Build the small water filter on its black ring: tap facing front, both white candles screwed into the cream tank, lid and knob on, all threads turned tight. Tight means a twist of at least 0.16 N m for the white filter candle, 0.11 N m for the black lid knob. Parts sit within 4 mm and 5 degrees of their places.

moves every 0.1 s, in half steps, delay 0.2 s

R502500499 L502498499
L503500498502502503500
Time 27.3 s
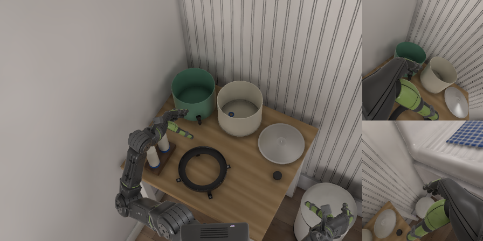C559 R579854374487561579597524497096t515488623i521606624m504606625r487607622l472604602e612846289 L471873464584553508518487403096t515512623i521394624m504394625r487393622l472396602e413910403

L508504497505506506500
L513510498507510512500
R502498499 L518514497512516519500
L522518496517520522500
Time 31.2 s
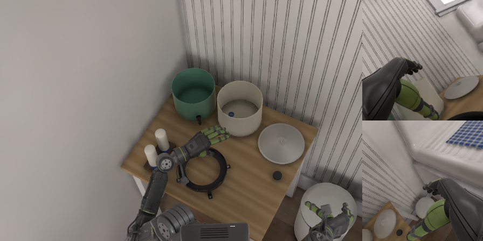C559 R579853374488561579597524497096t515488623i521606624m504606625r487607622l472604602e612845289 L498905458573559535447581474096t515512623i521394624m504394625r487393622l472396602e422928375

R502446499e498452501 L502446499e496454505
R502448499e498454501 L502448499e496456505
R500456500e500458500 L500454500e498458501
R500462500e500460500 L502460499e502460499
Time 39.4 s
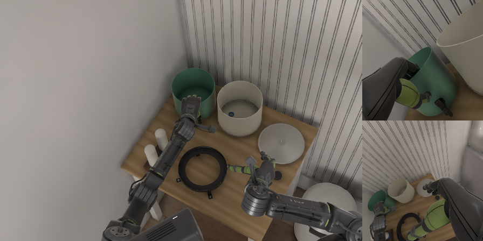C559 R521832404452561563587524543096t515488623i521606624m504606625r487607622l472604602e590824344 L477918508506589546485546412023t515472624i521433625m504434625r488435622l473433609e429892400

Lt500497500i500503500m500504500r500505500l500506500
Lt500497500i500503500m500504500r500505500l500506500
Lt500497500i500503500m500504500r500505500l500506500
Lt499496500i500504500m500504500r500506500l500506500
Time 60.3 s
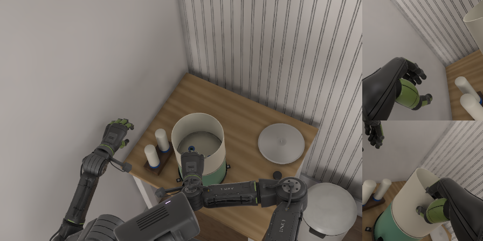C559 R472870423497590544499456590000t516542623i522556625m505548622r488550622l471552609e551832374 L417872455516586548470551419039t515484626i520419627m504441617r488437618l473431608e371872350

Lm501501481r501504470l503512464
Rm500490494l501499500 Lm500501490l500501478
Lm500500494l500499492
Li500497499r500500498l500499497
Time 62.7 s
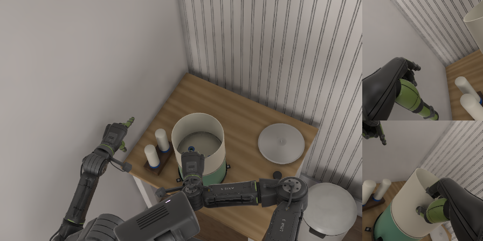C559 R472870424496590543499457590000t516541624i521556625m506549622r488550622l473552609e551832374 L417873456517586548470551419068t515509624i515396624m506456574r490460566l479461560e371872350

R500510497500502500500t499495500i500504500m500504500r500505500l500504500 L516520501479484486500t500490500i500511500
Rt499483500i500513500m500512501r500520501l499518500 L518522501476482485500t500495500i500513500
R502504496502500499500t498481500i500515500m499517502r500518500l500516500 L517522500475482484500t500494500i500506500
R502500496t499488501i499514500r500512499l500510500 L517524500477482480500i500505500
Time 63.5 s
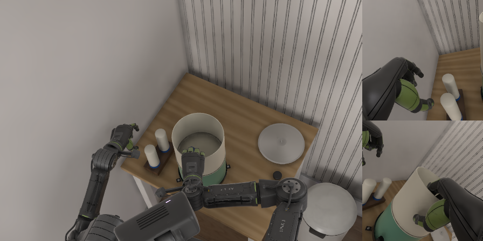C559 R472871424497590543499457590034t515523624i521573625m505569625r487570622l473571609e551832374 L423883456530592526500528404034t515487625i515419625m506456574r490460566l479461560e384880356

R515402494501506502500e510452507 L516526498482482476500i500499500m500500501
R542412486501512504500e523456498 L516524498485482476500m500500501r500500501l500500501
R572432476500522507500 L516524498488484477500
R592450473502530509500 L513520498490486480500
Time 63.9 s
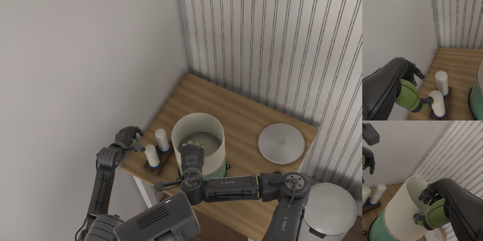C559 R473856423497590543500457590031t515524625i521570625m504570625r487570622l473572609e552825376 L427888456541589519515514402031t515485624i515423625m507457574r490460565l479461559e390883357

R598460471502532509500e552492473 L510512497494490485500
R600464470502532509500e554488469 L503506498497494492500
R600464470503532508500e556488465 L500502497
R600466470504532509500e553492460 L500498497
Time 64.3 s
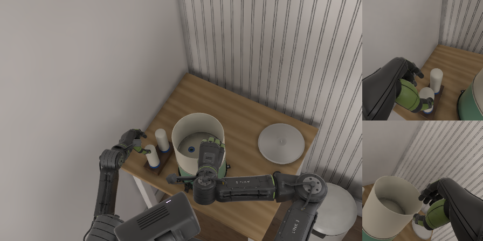C559 R491844418500590544521457588031t515524625i521570625m504570625r487570622l473572609e563821371 L430892456553583517526503404033t515486625i515420625m506456574r490460566l478461560e396885355

R601466472504534509500e558470457
R601466472503534508500e560438453
R600464473505532506500e561424442
R598462471505532506500e555420434
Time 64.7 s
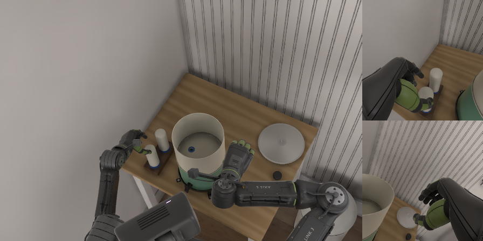C559 R516836412505588546547457577031t515524625i521570625m504570625r487570622l473572609e579813360 L430893456553583517527502404033t515486625i515420625m506456574r490460566l478461560e397886355

R598464471505532506500e548424427
R600464470506532508500e542434419
R597464470508532507500e536438415
R597464470506532505500e526442415
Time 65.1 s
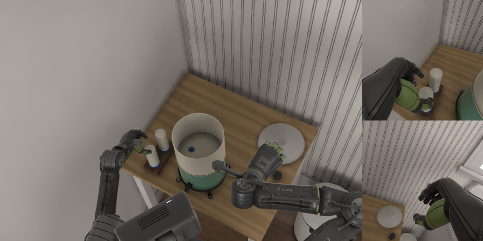C559 R535829407511587548564457564031t515524625i521570625m504570625r487570622l473572609e588800348 L430893455553583517527502404033t515486625i515420625m506456574r490460566l478461560e397886355

R594466472506532505500e524466422
R578470477505526504500e518490441
R555480484504518502500
R531486492503510500500
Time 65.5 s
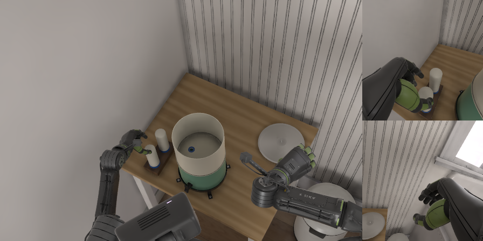C559 R559821401519585549580458542031t515524625i521570625m504570625r487570622l473572609e596789327 L430893455553583517527502404033t515486625i515420625m506456574r490460566l478461560e397886355

R509494496502504499500
hold
hold
R499498498
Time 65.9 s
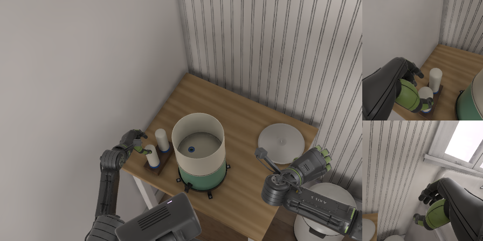C559 R565819399521585549583458537031t515524625i521570625m504570625r487570622l473572609e597790324 L430893455553583517527502404033t515486625i515420625m506456574r490460566l478461560e397886355

hold
R499498498 L499498498
hold
R499500498
hold
R499498498
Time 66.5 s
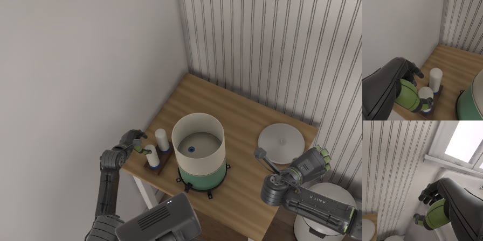C559 R564819399522584549583458537031t515524625i521570625m504570625r487570622l473572609e597790325 L430893456553583517527502404033t515486625i515420625m506456574r490460566l478461560e397886355

L499498498
L498508497
L495530494497500500500
L495546494
L496548495498500501500
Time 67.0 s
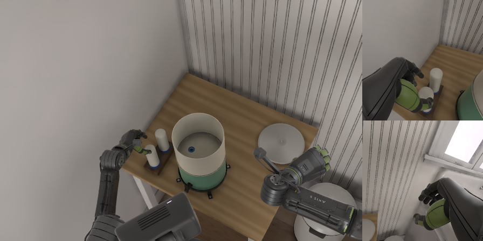C559 R564819400522585549583458537031t515524625i521570625m504570625r487570622l473572609e597790325 L430895455553583517527502404033t515486625i515420625m506456574r490460566l478461560e397886354

L499536496
L500518497
hold
hold
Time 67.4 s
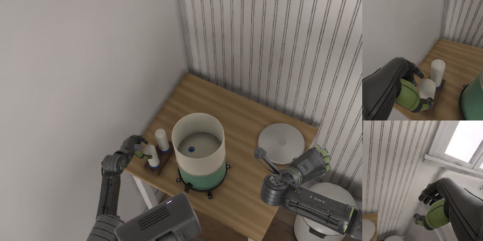C559 R564819400522584549583458537031t515524625i521570625m504570625r487570622l473572609e597790325 L429903455553583515527500404033t515486625i515420625m506456574r490460566l478461560e397886351

L499498498
hold
Lt500494500i500505500
hold
Li500505500
Lt500495500i500499500
Lt500496500
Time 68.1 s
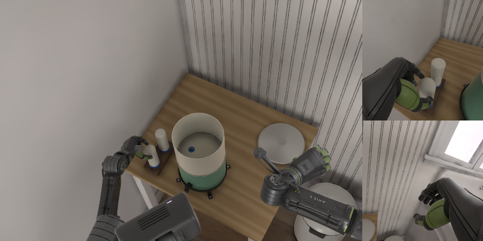C559 R564819400522584549583458537031t515524625i521570625m504570625r487570622l473572609e597790325 L429904455553584515527500404026t515482625i515424625m506456574r490460566l478461560e397887351

Lt500496500
Lt500499500i500502500
Lt501490498i501511499m500500498r500500498l501500499
Lt502482495i502519496m500500497r500500497l501500497
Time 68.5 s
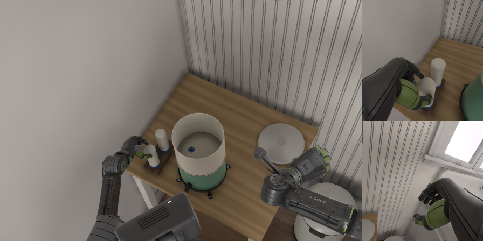C559 R564819400522584549583458537031t515524625i521570625m504570625r487570622l473572609e597790325 L429904455553584515527500404023t515478625i515424625m506456574r490460566l479461560e397887351

Lt502479494i502521495m500500497
L500486500t501481495i502519496m500500497r500500497l501500497
L502458499t501480495i502520496m500500497r500500497l501500497
L502428499t502478494i503521495m500500497
L503406498500502500500t503477494i503523495m500500497r500500497l500500498
L508394497500504500500m500500497r500500497l500500498
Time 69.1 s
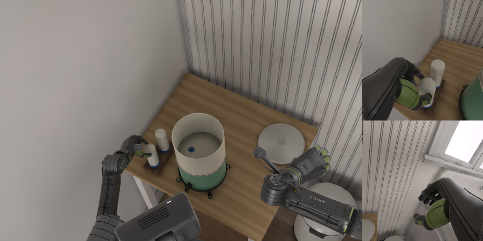C559 R564819400522585549583458537031t515524625i521570625m504570625r487570622l473572609e597790325 L429899455553584515527500404021t514477624i515425625m506456569r491460561l480461555e397886354

L514390495500506500500m500500497l500500498
L518392494500506500500
L521394494500506500500m500500497r499499498l500499499
L522394493500508500500
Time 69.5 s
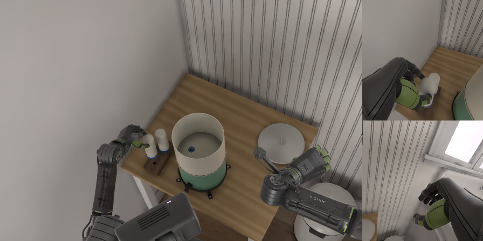C559 R564819400522584549583458537031t515524625i521570625m504570625r487570622l473572609e597790325 L431880454553584514525500403020t514476624i516426626m506456566r491460559l479461553e395883363

L522392493500508500500
L522392493500508500500m500499499r500499499l500499499
L522392493500508497500e486436581
L524394495500510497500e459416576
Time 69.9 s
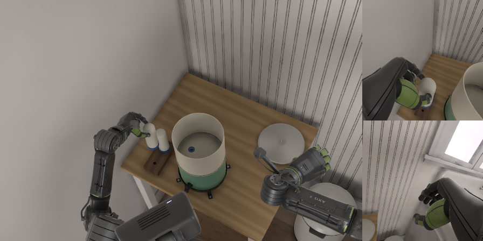C559 R564819400522584549583458537031t515524625i521570625m504570625r487570622l473572609e597790325 L436857453553584511520500402020t514476624i516426626m506456563r490459557l479460552e394876380

L522394493500510500500r500498499l500499499e450400570
L527396492500510500500e457394562
L540402490500514500500e469394556
L558416487500520500500e486404548
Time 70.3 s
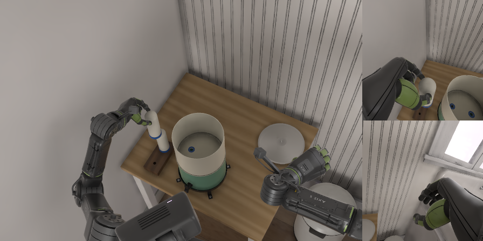C559 R564819400522585549583458537031t515524625i521570625m504570625r487570622l473572609e597790325 L441834452554584508514500401021t514476624i516426626m506455563r490458556l478459551e387858396

L578436481499528498500e504422542
L593458478499532498500e532452539
L599478476500536497500
L604492475500538497500
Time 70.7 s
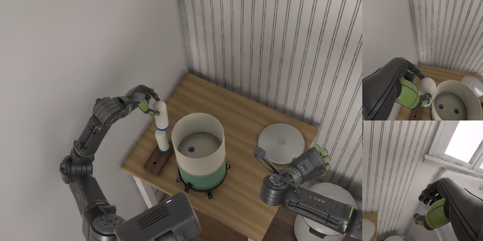C559 R564819400522584549583458537031t515524625i521570625m504570625r487570622l473572609e597790325 L453817450554584499499500400021t514476624i516426626m506455563r490457556l478458551e384837407

L604502475500536500500
L596516475500534500500
L583542478502530499500t504477493i502522494
L563566480500524497500
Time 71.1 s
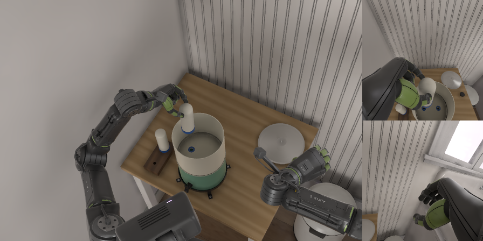C559 R564819400522585549583458537031t515524625i521570625m504570625r487570622l473572609e597790325 L475815444552584484473499404021t514476624i516426626m506455563r490457556l478458551e398835414

L533586488499514498500
L511590494
L499574498
L496548498502500499500
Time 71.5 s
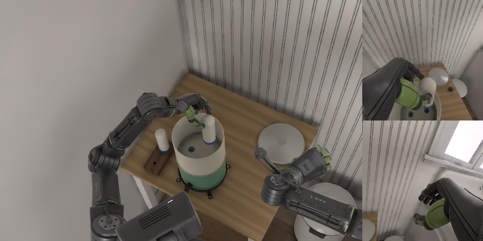C559 R565819400521585549583458537031t515524625i521570625m504570625r487570622l473572609e597790325 L490832441548584475456498410021t516476624i515426625m506455563r490457556l478458551e403846411

L498520497
hold
L499496498
hold
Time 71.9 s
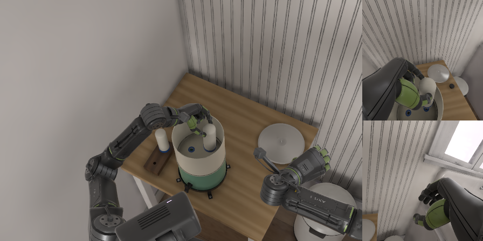C559 R564819400522584549583458537031t515524625i521570625m504570625r487570622l473572609e597790325 L489841441549584475455499410021t516476624i515426625m506455563r490457556l478458551e401850408

hold
hold
hold
L497496500
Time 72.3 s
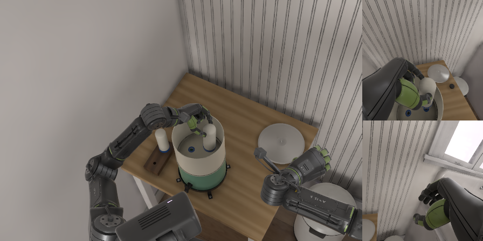C559 R565819400522585549583458537031t515524625i521570625m504570625r487570622l473572609e597790325 L490841441549584475456499410021t516476624i515426625m506455563r490457556l478458551e401850408

hold
hold
hold
L498518497t502478493
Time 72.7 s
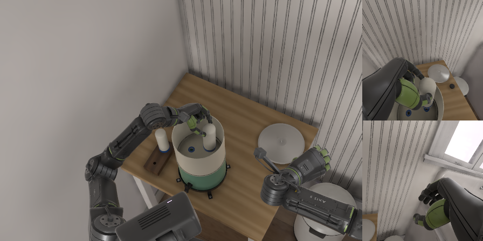C559 R565819400522585549583458537031t515524625i521570625m504570625r487570622l473572609e597790325 L489841441549584475456499410021t516476624i515426625m506455563r490457556l478458551e401850408

L496544495
L494564495
L492572496
L495564496
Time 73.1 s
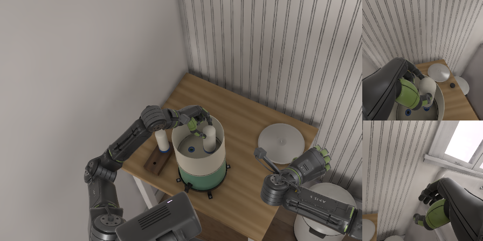C559 R565819400522585549583458537031t515524625i521570625m504570625r487570622l473572609e597790325 L489846441549584475456499410021t516476624i515426625m506455563r490457556l478458551e399853406

L498546497
L498522497
hold
L499496498
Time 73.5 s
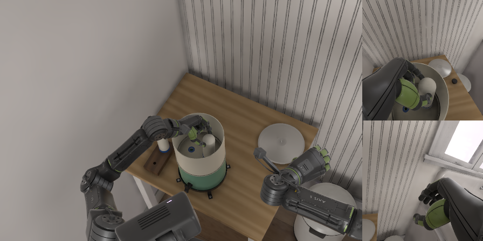C559 R564819400522584549583458537031t515524625i521570625m504570625r487570622l473572609e597790325 L488860440549584475456499410021t515476624i515426625m506455563r490457556l478458551e395859400

hold
L499498498
L500504497
L500512497
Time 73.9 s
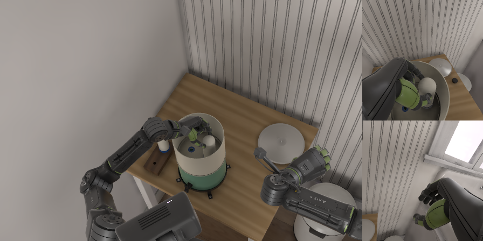C559 R565819400522584549583458537031t515524625i521570625m504570625r487570622l473572609e597790325 L488861440549584475456499410021t515476624i515426625m506455563r490457556l478458551e395860399

L500514497t501478494i503522494
L499512498
L499506498
hold
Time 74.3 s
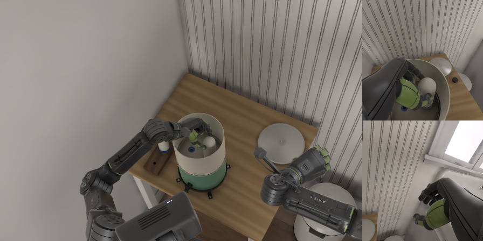C559 R564819400522585549583458537031t515524625i521570625m504570625r487570622l473572609e597790325 L488863440549584475456499410021t515477624i515426625m506455563r490457556l478458551e395861398

hold
hold
L499498498500506500500
L502502499500514500500
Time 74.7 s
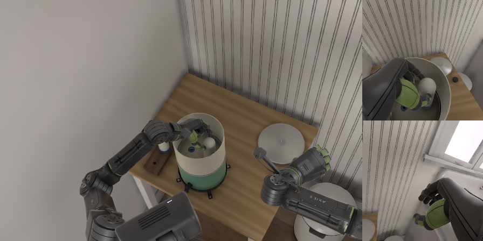C559 R564819400522584549583458537031t515524625i521570625m504570625r487570622l473572609e597790325 L488864440549584475456499410021t514477624i515426625m506455563r490457556l478458551e395861398

L503504500500522500500
L503504500500530500500t504476494
L503502500500534500500
L503502498500536500500
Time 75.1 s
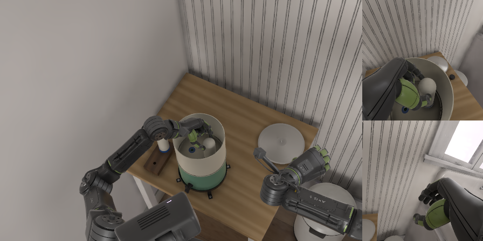C559 R564819400522584549583458537031t515524625i521570625m504570625r487570622l473572609e597790325 L488865440545584469445499416021t514477624i515427625m506455563r490457556l478458551e395860399

L505502496498536501500
L505502496498536501500
L504502495500536500500
L504502495500534500500
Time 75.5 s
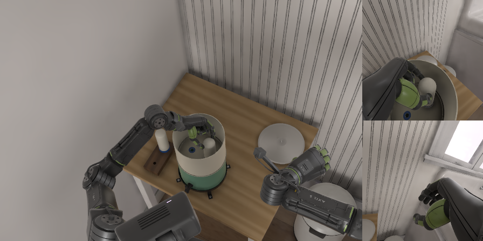C559 R564819400522585549583458537031t515524625i521570625m504570625r487570622l473572609e597790325 L489865441534584457423499436021t515477625i515426625m506455563r490457556l478458551e399856403

L504500495500534503500t501477493
L504500495500534503500
L501502494498530501500
L501502494500524500500
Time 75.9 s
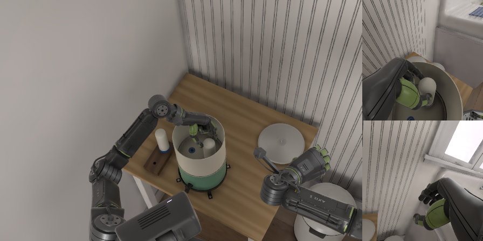C559 R564819400522585549583458537031t515524625i521570625m504570625r487570622l473572609e597790325 L489865441524584451411499454021t515476624i515426625m506455563r490457556l478458551e403854406

L500500493500514500500
hold
hold
hold
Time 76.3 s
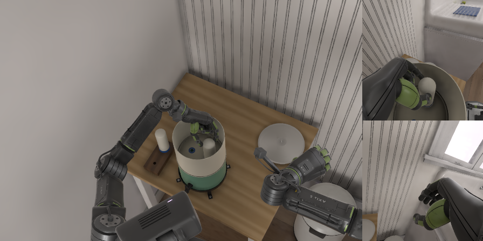C559 R565819400522585549583458537031t515524625i521570625m504570625r487570622l473572609e597790325 L489865441517584448405499467021t514476624i515425625m506455563r490457556l478458551e408852409

L499496498500500500500
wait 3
L499502496t502487497i502514497
L498502494501502502500t500498500i500502500
L500502493508502504500t500502500i500498500
L501500492518502507500t500504500i500497500
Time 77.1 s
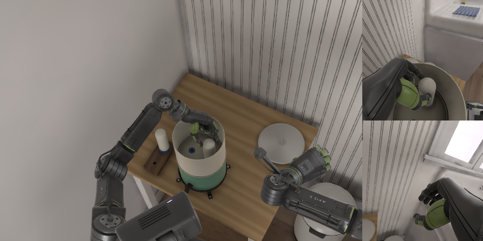C559 R564819400522584549583458537031t515524625i521570625m504570625r487570622l473572609e597790325 L489865441517584448405499467021t514476624i515425625m506455563r490457556l478458551e408852409

L500500490527500510500t500510500i500494500m500500502r500501501l500501501
L500498490536500511500t501510500i500494500m500501506r500501502l501503503
L500498490538500511500t501506500i500496500r500502506l500501504
L501498492537500512500i500502500m500500506r500501504l501502504
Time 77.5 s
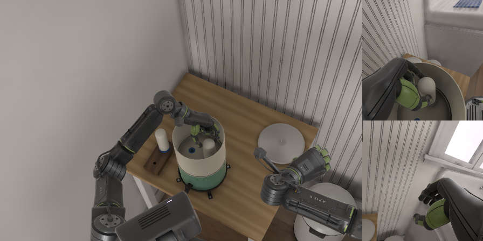C559 R565819400522585549583458537031t515524625i521570625m504570625r487570622l473572609e597790325 L489865440513590458405499468027t514481624i515421625m506455563r490457556l478458551e407851409

L501498492536500511500m500500506r500501503l501501505
L501496492536500511500m500500505r500502503l501501504
L501498492529500508500r500502503l500500503
L501498494521500504500r500501503
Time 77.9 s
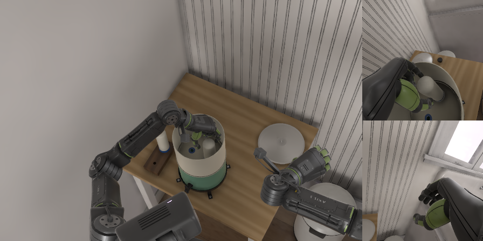C559 R565819400522584549583458537031t515524625i521570625m504570625r487570622l473572609e597790325 L489866439504599485405499468034t515487624i515420625m506456571r490459561l479461556e404850409

L500498497510500503500m500500501l500500501
Ll500500501
L499498498r500499501
hold
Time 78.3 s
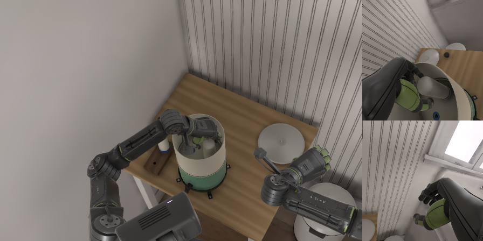C559 R565819399522584549583458537031t515524625i521570625m504570625r487570622l473572609e597790325 L490866439499600501405499468033t515487624i515420625m506456574r490461564l479461559e403850409

Lr500499501
hold
L499496498502496499500
L499494498502482499500
L499494498500464500500
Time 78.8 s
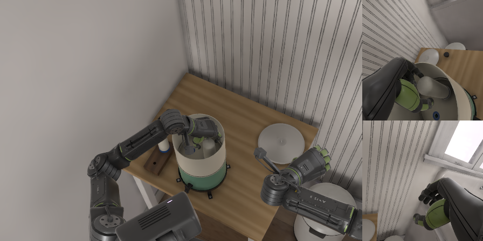C559 R565819400522585549583458537031t515524625i521570625m504570625r487570622l473572609e597790325 L489866439499600500405499467033t515487624i515420625m506456574r490460566l478461559e403850409

L499494498500440500500
L499494498503420500500
L499494498503408500500
L500494497502404499500
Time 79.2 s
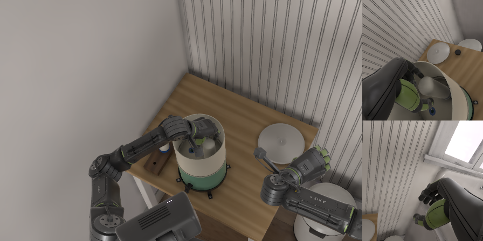C559 R564819400522584549583458537031t515524625i521570625m504570625r487570622l473572609e597790325 L489865439499600501427499431033t515487624i515420625m506456574r490460566l478461559e406852409

L500494497502418499500
L500496497503434500500
L499498498501444502500e548494507
L500498497500446500500e519436536
